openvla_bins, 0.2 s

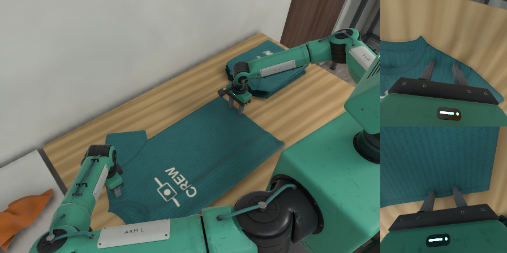R 204 -78 1332, -1 64 77, -63 -60 49, 46. L -277 225 1076, -1 64 77, -63 -60 49, 47. Base. Camera 989, 0 -64 -77

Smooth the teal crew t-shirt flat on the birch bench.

128 129 129 128 128 128 107 128 130 129 128 128 128 108 128 128 128
